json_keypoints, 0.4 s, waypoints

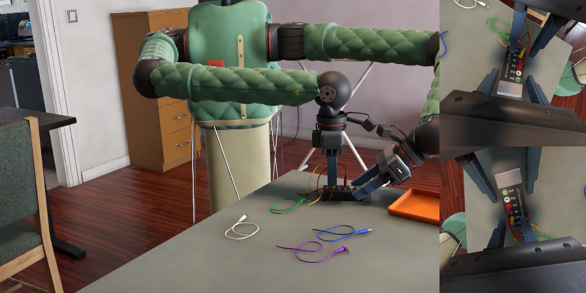R 834 287 47, 0 0 -100, 99 -13 0, 32. L 851 344 22, -10 -78 -62, -99 13 0, 60. Camera 1970 143 479, -95 -10 -29, -8 99 -7
{"right": {"points": [833.2, 286.9, 166.8, 808.2, 290.0, 46.7, 859.3, 283.3, 47.0]}, "left": {"points": [863.0, 436.9, 96.7, 811.3, 348.8, 22.1, 890.3, 338.5, 22.2]}}

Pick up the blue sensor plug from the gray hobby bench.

{"right": {"points": [830.1, 267.4, 218.5, 804.9, 270.5, 98.4, 856.0, 263.8, 98.6]}, "left": {"points": [880.7, 423.2, 160.7, 833.4, 344.9, 73.4, 912.8, 339.8, 71.3]}}
